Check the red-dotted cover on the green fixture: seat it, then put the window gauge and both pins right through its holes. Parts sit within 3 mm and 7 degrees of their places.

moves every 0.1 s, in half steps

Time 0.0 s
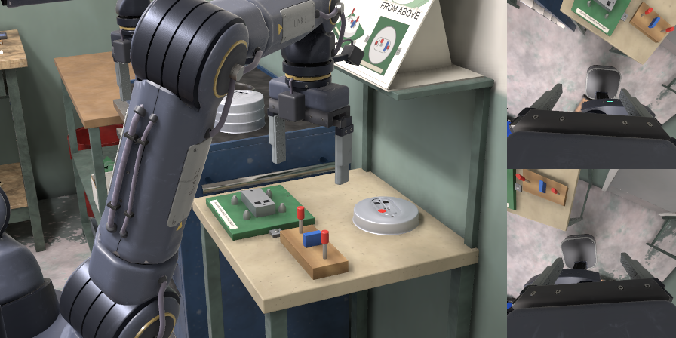C522 R515600494500600500570500428110e482537423 L447595566500600500570500428110e376536534

R498498498 L498498498
B502503498
B507509491
B514519482
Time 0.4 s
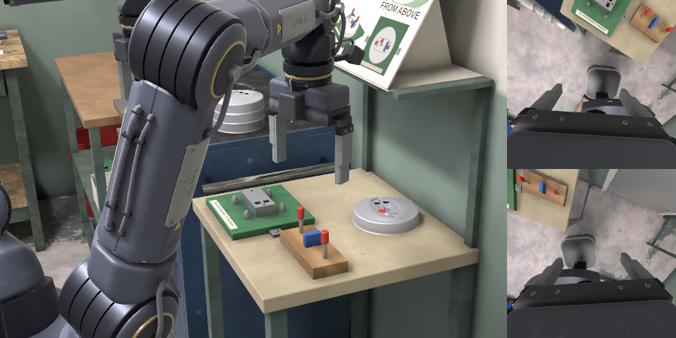C522 R516600495500600500569500427110e482537424 L448594567500600500569500427110e376536536

R498500504 L498502504 B520528473
B527538464
B533544458
B537549453
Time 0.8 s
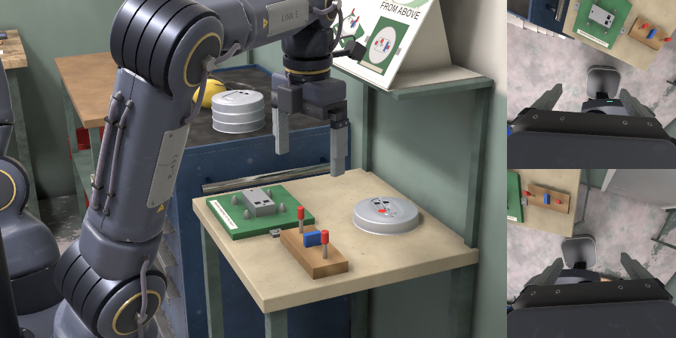C522 R516600503500600500561500420110e476537435 L457595583500600500561500420110e381536556

B540552449
B542555445
B543556445
B541553448
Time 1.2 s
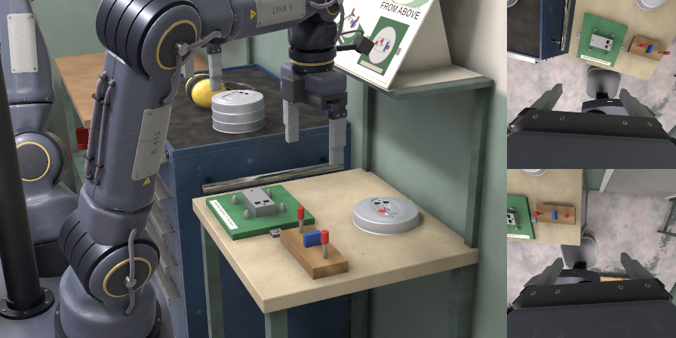C522 R519600515500600500548500412110e469537453 L472595602500600500548500412110e393536586

B539551450
B535546455
B529539462
B524532469
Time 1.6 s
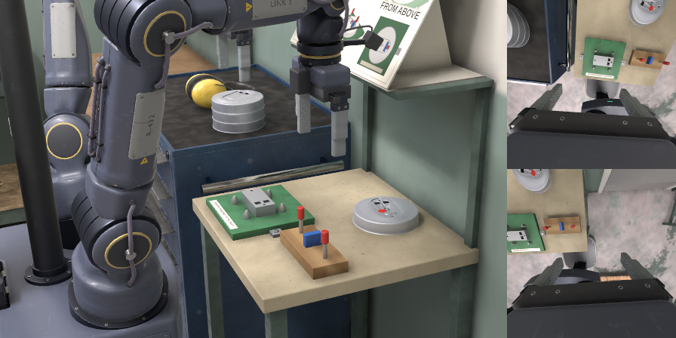C522 R522600524500600500536500407110e465537469 L487595616500600500536500407110e407536612

B517523478
B510514487
hold
hold
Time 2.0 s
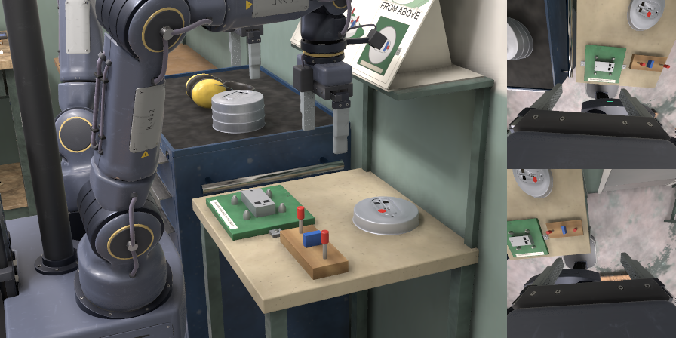C522 R523600526500600500533500406110e463537475 L491595620500600500533500406110e413536620

hold
hold
hold
hold
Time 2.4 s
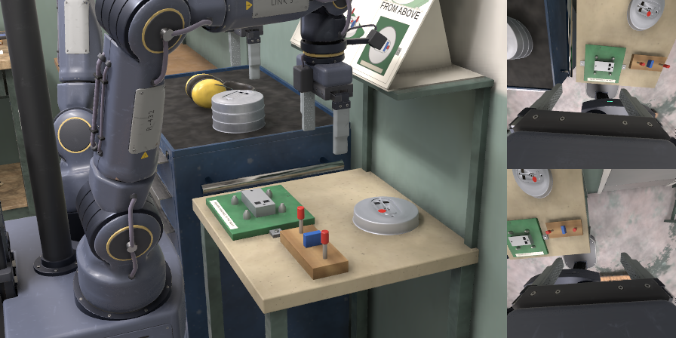C522 R523600526500600500533500406110e464537475 L491595619500600500533500406110e413536620

hold
hold
R498504500 L498504498
R498514500e502516500 L498514500e502516500
R498528498e500530500 L498528500e502530500
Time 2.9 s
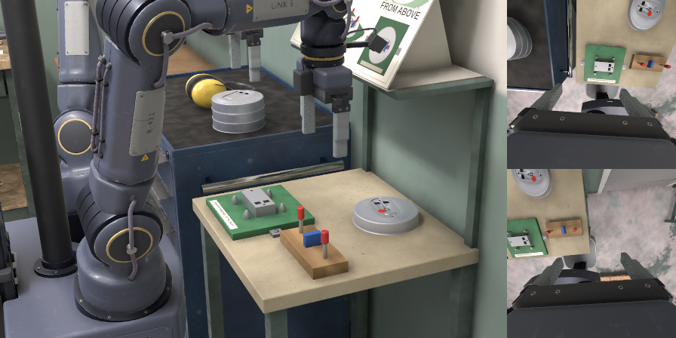C522 R523601526500600500533500406110e464538475 L491596619500600500533500406110e413537620

R498538498e500542500 L498540500e500542500
R498548500e500544500 L498548498e500544500
R498552500e502544500 L498550498e500544500
R498548500e502544500 L498548498e500544500
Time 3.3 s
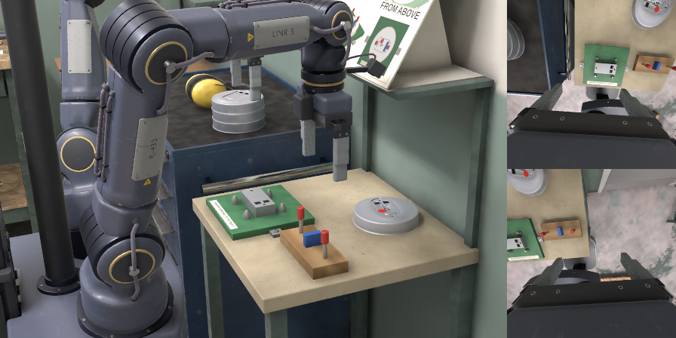C522 R523612526500600500533500406110e464547475 L491607619500600500533500406110e413546620

R498540498e500542500 L498542500e500542500
R498542498e500542500 L498542500e500542500
R498542500e500542502 L498542500e500542500
R498540500e500544502 L498540498e500544500
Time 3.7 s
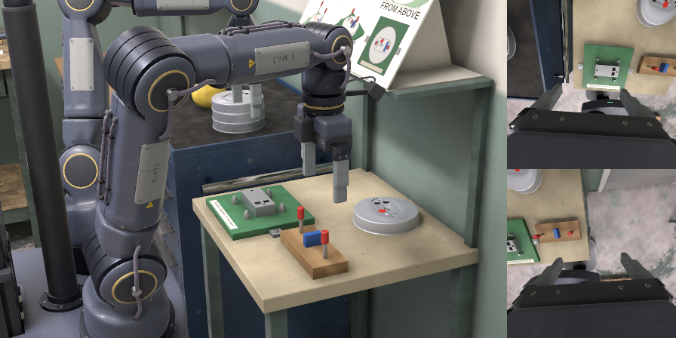C522 R523621526500600500533500406110e464556475 L491616619500600500533500406110e413555620

R498538500e500544500 L498538498e500544500
R498546498e500546500 L498544498e500546500
R498546498e500546500 L498544500e500546500
R498544498e500546500 L498544500e500544500
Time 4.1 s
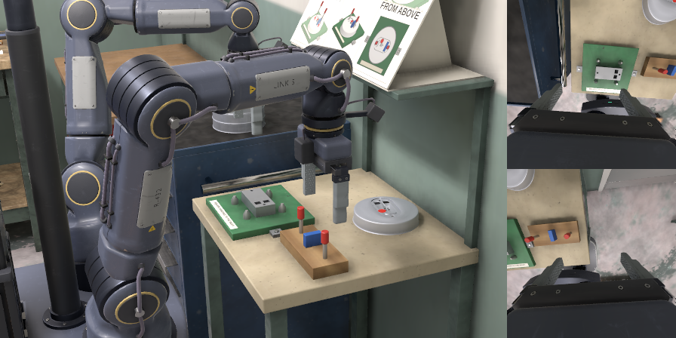C522 R523630526500600500533500406110e464565475 L491625619500600500533500406110e413564620

R498542498e502544500 L498544500e500544500
R498542500e502544500 L498544498e500544500
R498540500e502544500 L498540500e500544500
R498534500e500544500 L498534500e500544500
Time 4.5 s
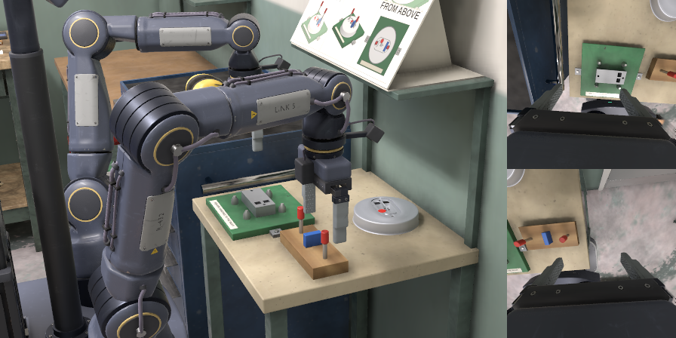C522 R523639525500600500533500406110e464574475 L491634619500600500533500406110e413573620

R498524498e500538500 L498524500e500540500
R498510500 L498510498
hold
hold
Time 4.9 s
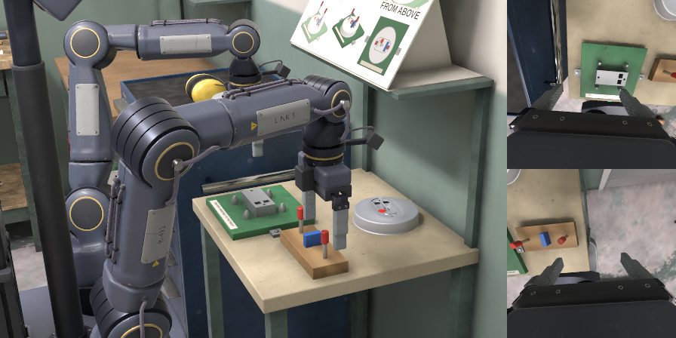C522 R523641526500600500533500406110e464579475 L491636619500600500533500406110e413578620

hold
hold
R506506501500494500460 L508508499500506500460
R519512506500484500500 L520516496500514500500
R538524515500470500500 L542532494500530500500
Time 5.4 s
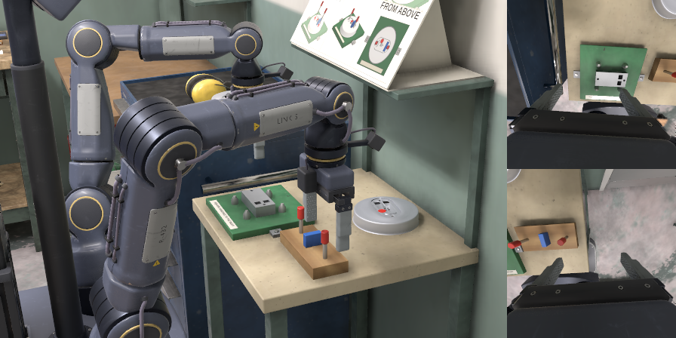C522 R525642526500600500538500408110e466579476 L493638619500600500529500404109e415578620

R554534523500458500500 L559546490500542500500
R571544529500446500500 L577560487500554500500
R581550533500438498500 L589568486500562498500
R582552535500432498500 L595568487500568498500
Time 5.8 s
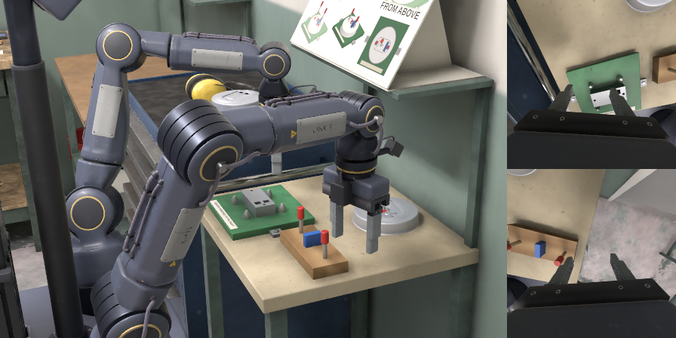C522 R537650531499600500564500423070e480583482 L506648617499600500499500400070e431581620

R574548539500432498500 L598562491500568498500
R561540547502432500500 L604550494500568498500
R545532554502432500500 L608538500500566498500
R530520561500436498500 L607522504500564500500
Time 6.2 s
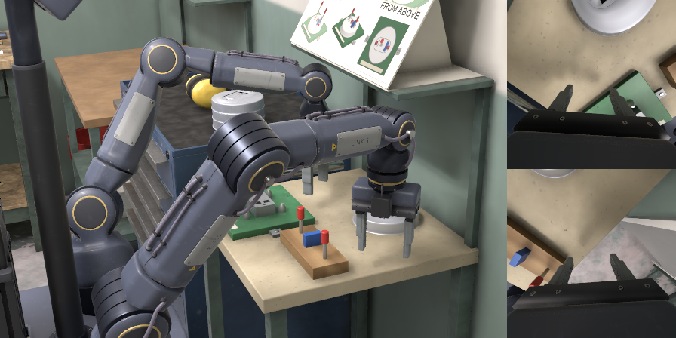C522 R552660541499600500594501467070e495591489 L530660615500600500448499415070e453590620

R518510569500440498500 L599508507500560498500
R519504575500446498500 L580500500500554498500
R527502578500452500500 L564498494500548498500
R536498581500458500500 L548498481502542498500
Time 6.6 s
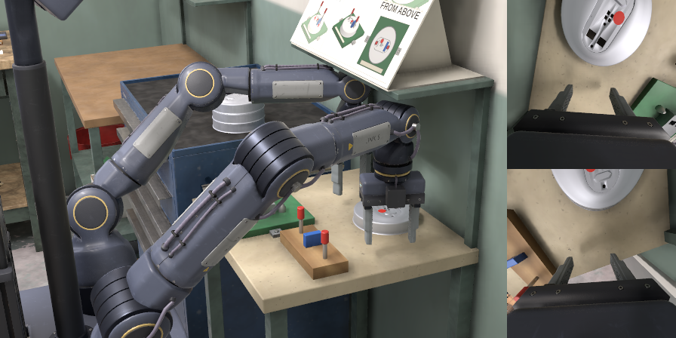C522 R558661556500600500600500506070e503598500 L548662616499600499419499441070e469603618

R542498582500462500500 L536498477502538498500
R539498573502468498500 L524496474500532500500
R533498557502476498500 L518496480500524500500
R524496538500484498500 L511498485500516500500
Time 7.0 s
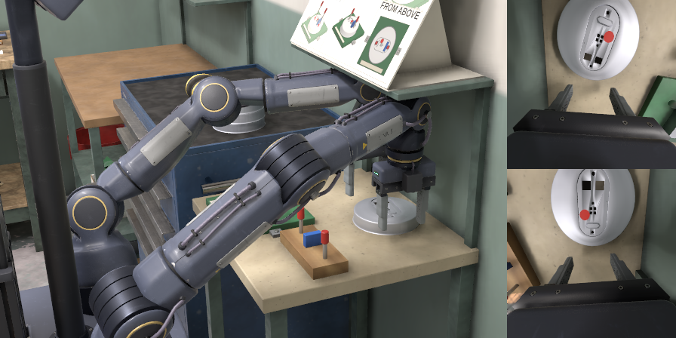C522 R566661571500600500596500529070e510608516 L554661611500600500408500462070e476609613

R514498525500490500500 L505498489500510500500
R505498512
L500498498
R498498500
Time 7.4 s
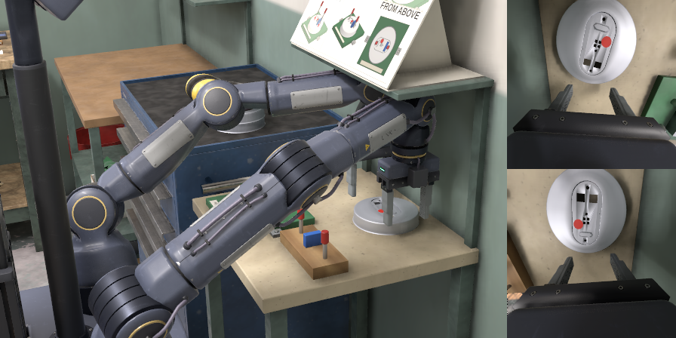C522 R568661574500600500594500534070e511612521 L555661610499600500406499466070e477610612

hold
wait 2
R496498498 L496498498
L494498499
hold
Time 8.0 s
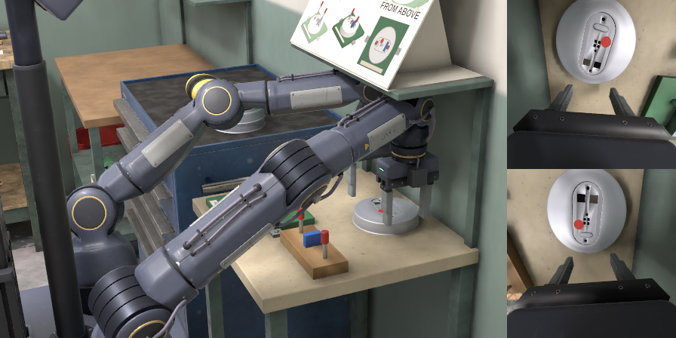C522 R568661574500600500594500534070e511612521 L555661610499600500406499466070e477610612

R498498498
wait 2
R496502500 L500504496
R494510501 L499510492500500498500
R494522503 L499524492
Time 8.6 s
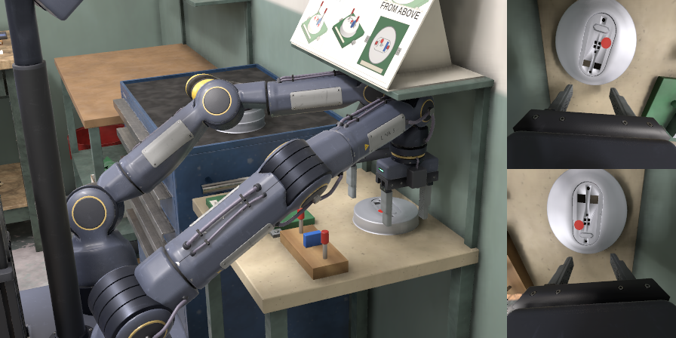C522 R568662575500600500594500534070e511612521 L555662609500600500406500466070e477610612

R494532503 L497532494
R497530506 L499530494
R495522507 L501520490
R493510509 L501510490
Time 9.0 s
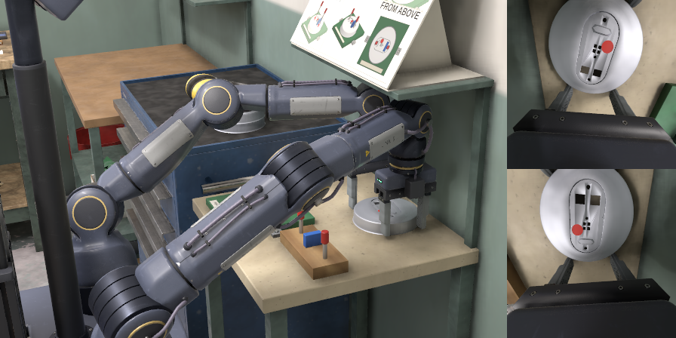C522 R567668576500600500594500534070e512613520 L556668608500600500406500466070e477610613

R495502509 L501502490
R497498506 L501498492
hold
R495492507 L499490492
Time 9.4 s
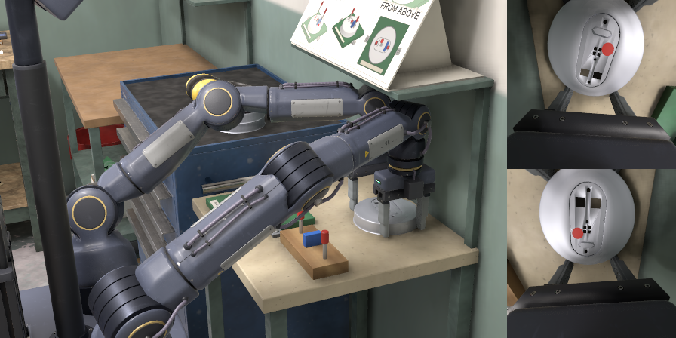C522 R567668576500600499594500533070e512613521 L556669607500600500406500466071e477610613

R491484507 L497484494
R481478514502498500500 L486476499
R466476521 L471476509
R443476537 L448476523
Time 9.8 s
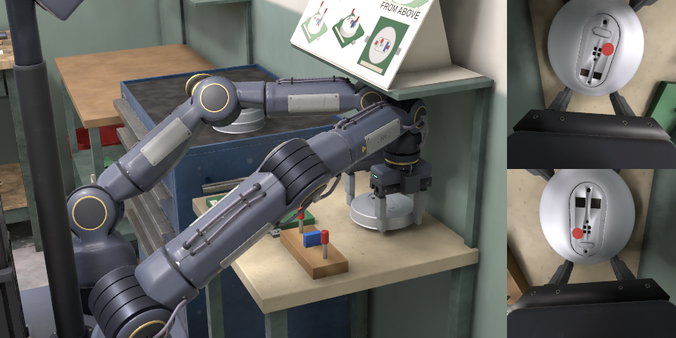C522 R564665578500600499594500533071e510611521 L553665609500600501406500466071e475607614

R424480549 L429478535
R411482557 L416480544
R407482557 L414482544
R407482557 L414482544
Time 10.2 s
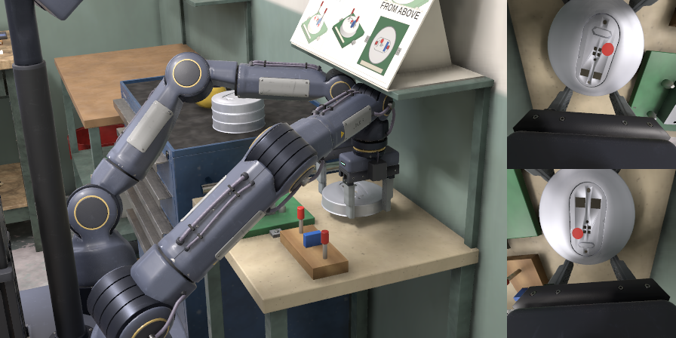C522 R551662586500600499594500534071e505605522 L540662617500600501406500465071e460596623

R407484557 L414482544
R407484557502500500500e476488522 L414482544498502500500
R410482551502502500500 L419482538498506500500
R413478534502510500500 L432478524500514500500
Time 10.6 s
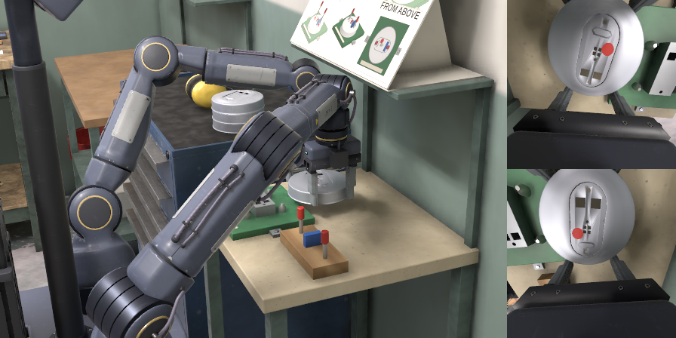C522 R534659596501600499594500533071e500601526 L523660627500600500406500466071e443589628

R415474516502522502500 L445474509500524500500
R423474493502536502500 L469472489498538500500
R426476481502546502500 L483474473498548500500
R429482476502554500500 L495482466498556500500
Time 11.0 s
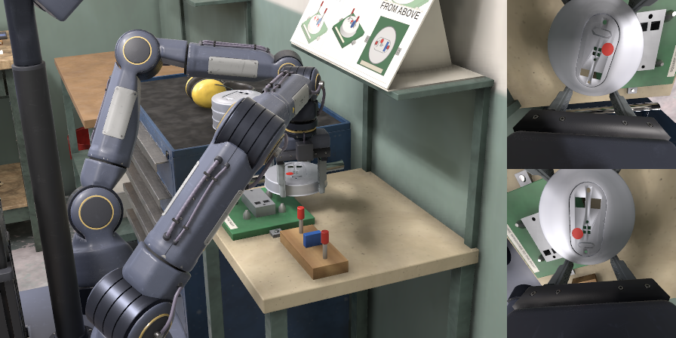C522 R517655596501600499599500510071e493594522 L513655629500600501401500489071e435586628

R430488482504558500500 L499490466500560500500
R433496492504560500500 L501498470498562500500
R434502500502560502500 L499502470498562500500
R434504504502560502500 L497504468498562500500
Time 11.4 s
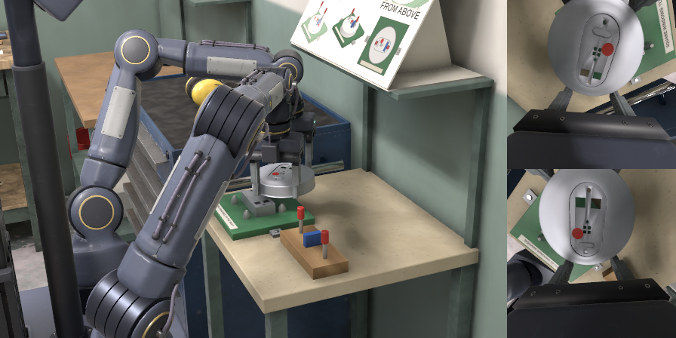C522 R505654593501600499597499474071e485587518 L514654625501600501403500525071e436586629

R436504508502560500500 L495504466498562500500
R441502512502558500500 L492504463498560502500
R443504513502558500500 L490504461498560502500
R445504515504560500500 L488506457498562500500
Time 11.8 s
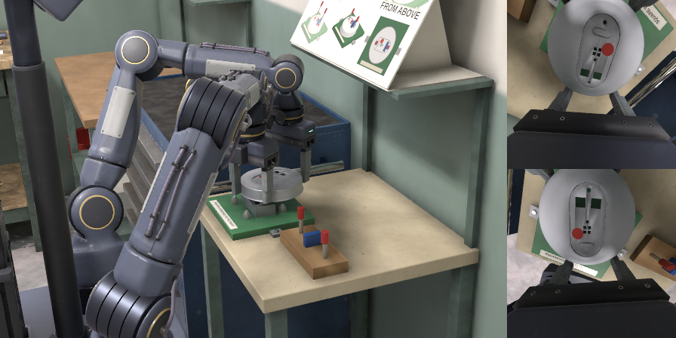C522 R491655595500600499574499432071e479584519 L513655619500600501426500567071e436587630

R449504517504558498500 L486504457500560500500
R459502516502550498500 L484504461500552500500
R469502515502542500500 L485502467498542502500
R481500512502528500500 L488502475498528502500
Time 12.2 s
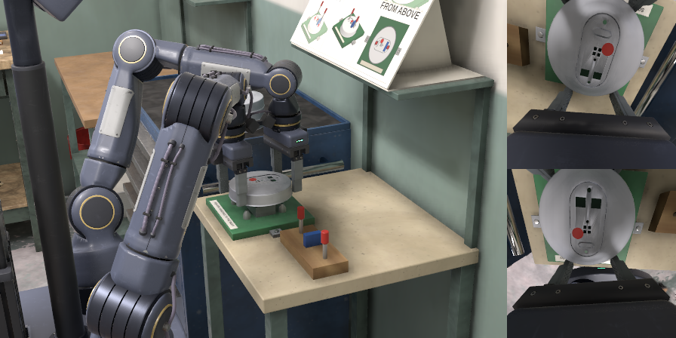C522 R482656598500600499545499411071e474583522 L511656613501600501455500589071e435586630

R491500507502518500500 L490500483498520502500e501504510
R496498504502508498500 L493498489e501504510
hold
L493498495500500500500
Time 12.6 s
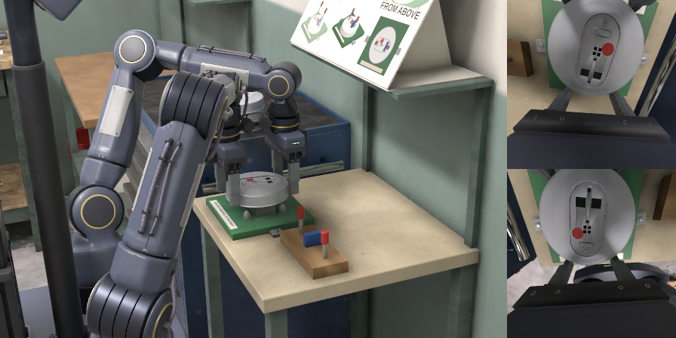C522 R480657599500600499537499407071e472582523 L511657611500600500463500593071e436587631

hold
hold
hold
R506504499 L495504494
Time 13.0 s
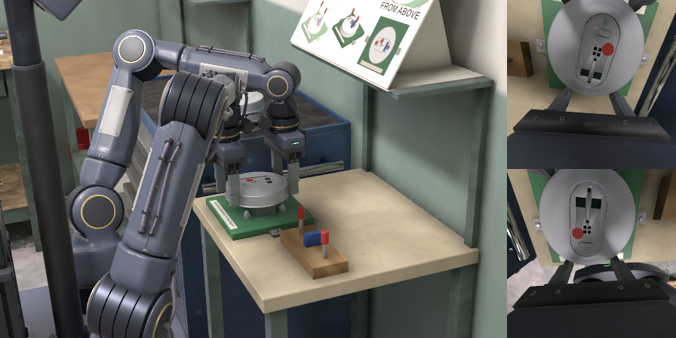C522 R480657599500600499537499407071e472582523 L511657611501600500463500593071e435587631

R506510499 L497512494
R506518499 L497520494
R506522501 L498524496
R504526502 L496526496
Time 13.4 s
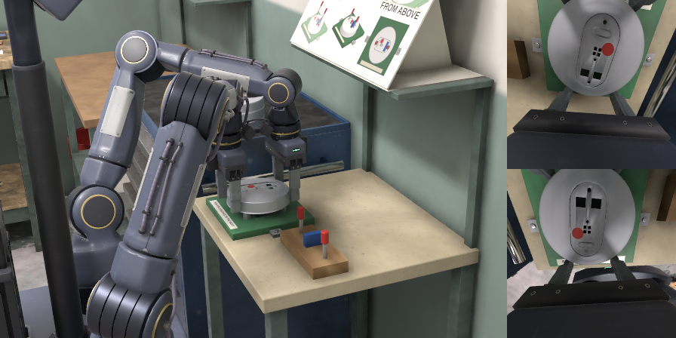C522 R480661599500600499537500407071e473583523 L511661611501600500463500593071e436587631

R504524500 L496526496
R504518500 L495518494
R504512500 L495512494
hold
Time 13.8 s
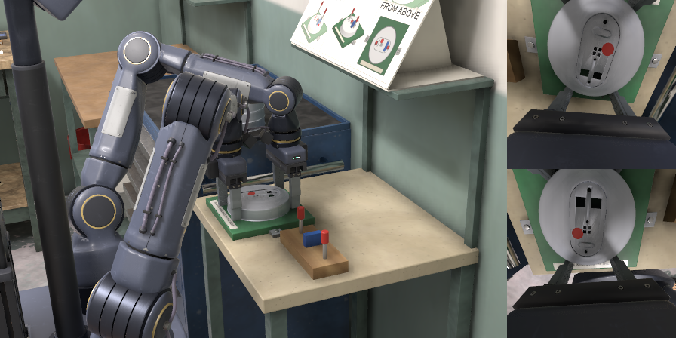C522 R480665598500600500537500407071e474583524 L511664611501600500463500593071e437588632

hold
hold
R496498498 L502500498
R491498495502496500500 L506500503500496502500
R495498484500480500500 L503498512500480500500
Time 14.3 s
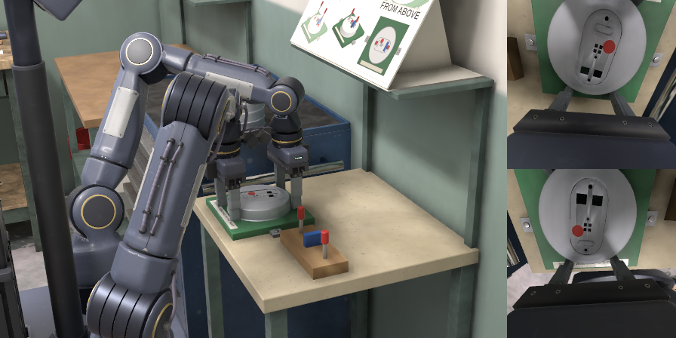C522 R479665598500600500539500408070e473583523 L512665611500600500461500592070e438589632

R506498475500462500500 L492498521500462500500
R517498468500442500500e525502470 L479498530500442500500
R525498466500428500500e531504465 L471498533500430500500
R533498465500424500500 L465498531500424500500
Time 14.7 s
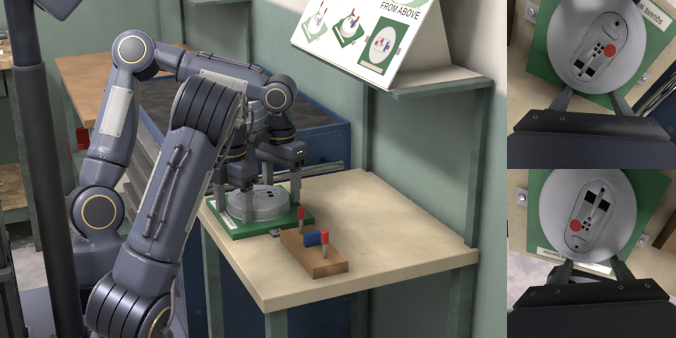C522 R483664592500600500574500433070e477583518 L508665617500600500427500568070e434587631

R535498469500424500500 L462496526500422500500
R540498474500422500500 L458498520500422500500
R543498482500422500500 L455498514500422500500
R545500488500422500500 L453498510500422500500
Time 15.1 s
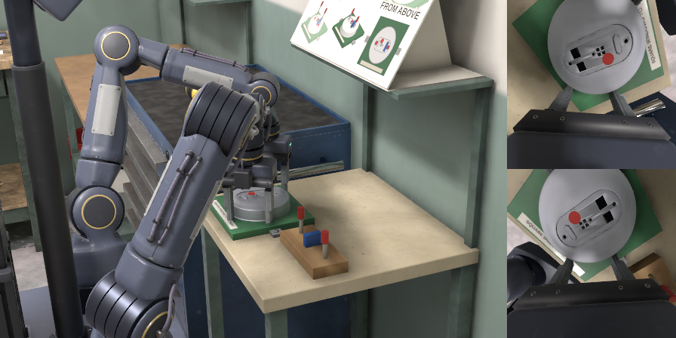C522 R492664587500600500598500480070e483585512 L499665622500600500402500519070e425583629

R544500494500426498500 L454498504500426500500
R540498498500432498500 L458498498500434500500
R530498503500448500500 L467498493500450502500
R515500509500470500500 L483500488500470502500
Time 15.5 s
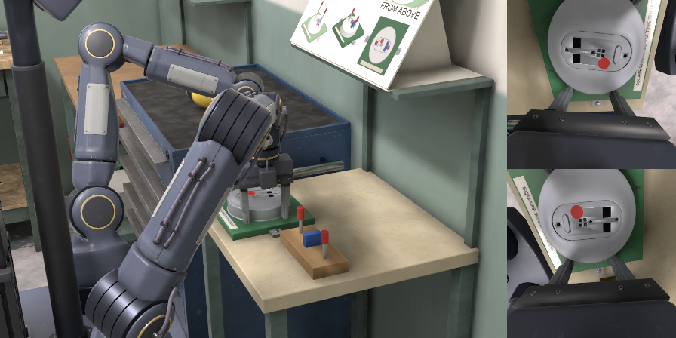C522 R500664588500600500597500524070e489588512 L492665621500600500403500477070e418581626

R501500512500492500500 L497500484500492500500
R489498509500512500500 L509496489500512500500
R480496504500528500500 L518494494500528500500
R470496503502546500500 L528496493500548500500
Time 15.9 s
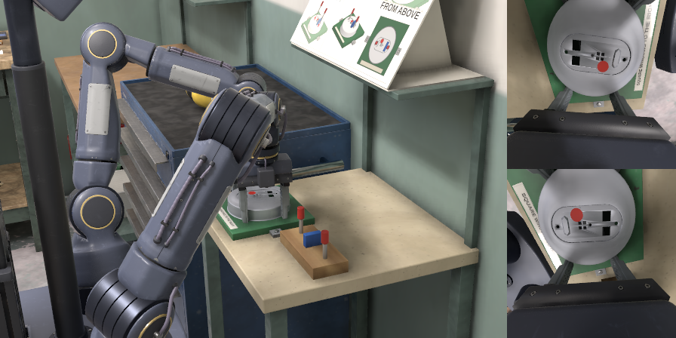C522 R498664588500600499599500513071e488588513 L493664621500600501401500487071e419581626

R462496506502560500500 L535496491498562498500
R459496510504568500500 L539498486498568500500
R459496514504570498500 L539498482498570500500
R461498518504570500500 L534498477498570500500
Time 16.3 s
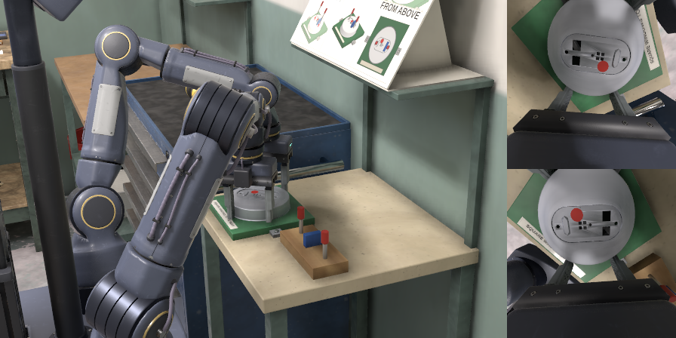C522 R490664589501600499595499467071e483585514 L501664620500600501406499533071e426583629

R464498521502570500500 L534498473498570498500
R468496525502570500500 L531498469498570500500
R473496529504570500500 L527498467498570500500
R475498532504570500500 L523500464498570500500
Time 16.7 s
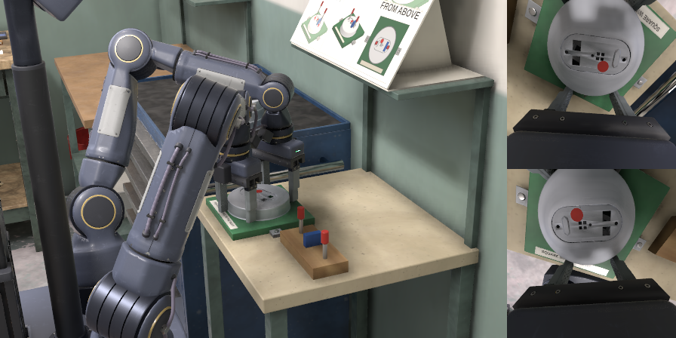C522 R483664593500600499568499426071e477583518 L508664616500600501432499574071e433586630

R479498532504566498500 L517500462498566500500
R487500529502554498500 L511502467498554502500
R494502523502540500500e498504520 L506502473498542502500
R499502514502522500500 L500502482498524500500
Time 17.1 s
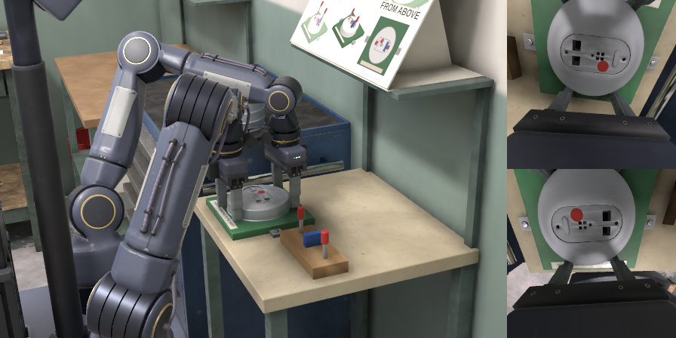C522 R480665598500600498541499409071e474583524 L511665611500600501459499591071e437588631

hold
hold
R504498502
R502498502504500498509 L497500494498500502509
R496498498 L504500498
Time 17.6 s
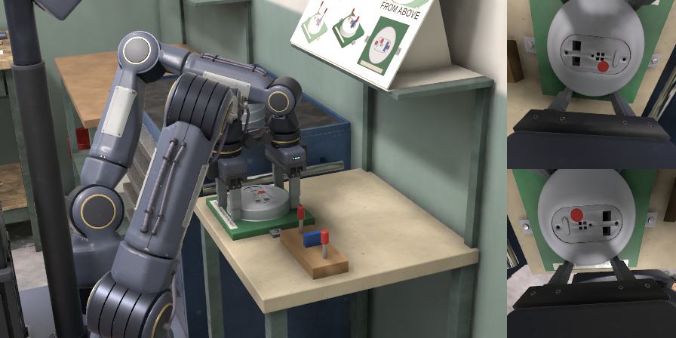C522 R480665598500600499537499407071e474583524 L511665611501600501463500593071e437588631

R487494495 L512496501
R485488491 L510484503
R489480491 L502468504500496500500
R491474485502502496500 L493456509498486502500
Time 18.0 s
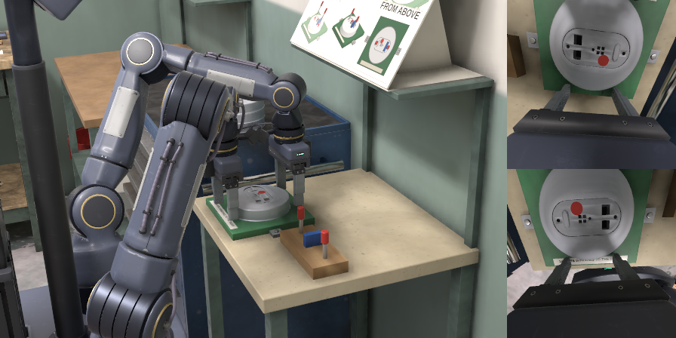C522 R478663598501600500538500407080e473582522 L513662611500600500462500593080e438588631

R490468477505502489500 L486450521497472506500
R494468462506500483500 L477456536495456511500
R503470449506500481460 L470462545491444513500
R520470436508502477460 L464468550489436513500
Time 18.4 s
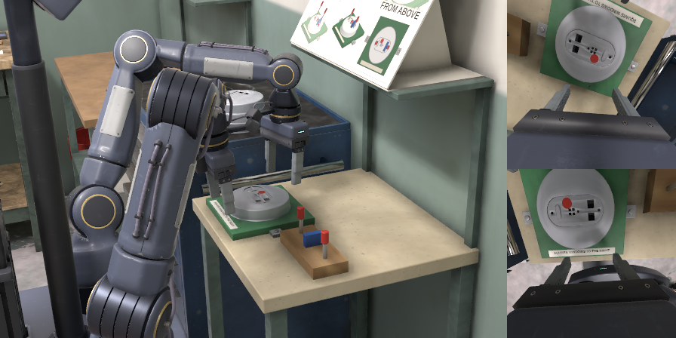C522 R478657591511599504537500407080e468578513 L509653618494600495438500578080e435587631

R535470428510502475460 L460470548487434511500
R551470419510502473460 L452472543485434511500
R565474418510502473472 L443472537485436509500
R575478421510502473500 L433472530485436507500
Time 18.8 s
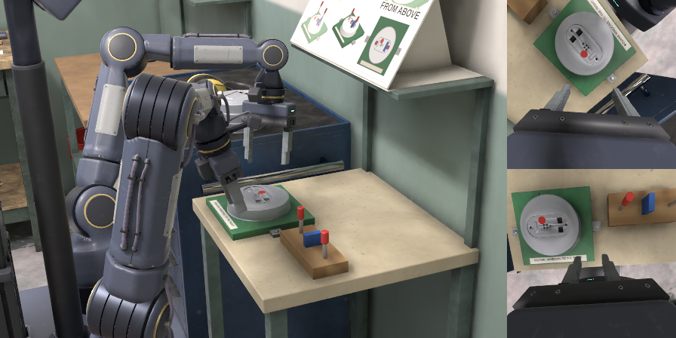C522 R488651575529595511535500407032e463575494 L499647628492598481409501541080e426585632

R577484424510502473500 L422474527484436505500
R580488430510502475500 L416474526482436504500
R580490434510500475500 L414476526482436502500
R571492443508500477500 L414476526482436500500
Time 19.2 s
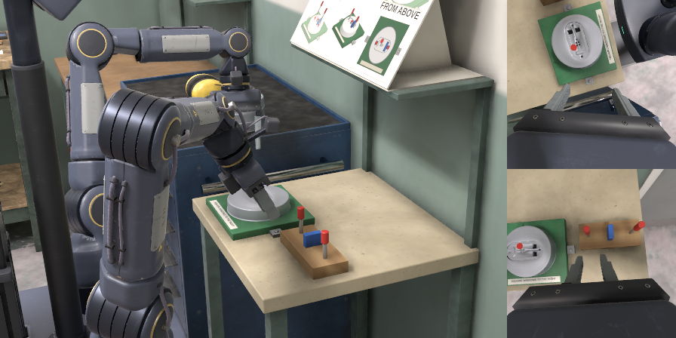C522 R504649561545588517535500406032e458577478 L483642633502595468400501496080e409580626

R558494454506502481500 L414474528484434498500
R539494470503502488500 L416474528484436496500
R522496480501502492500 L420476528483438494500
R509498489502500496500 L428478525485444493500
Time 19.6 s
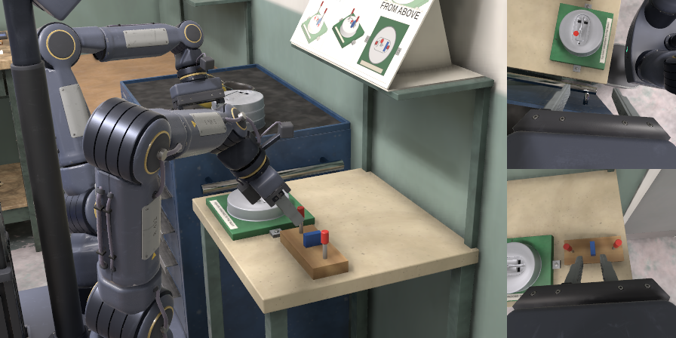C522 R513648554554582519534500406032e455578473 L466637639521590462412501453080e394577612

L440480522489454495500
L459488516494470497500
L475494510496482498500
L488496503498492498500
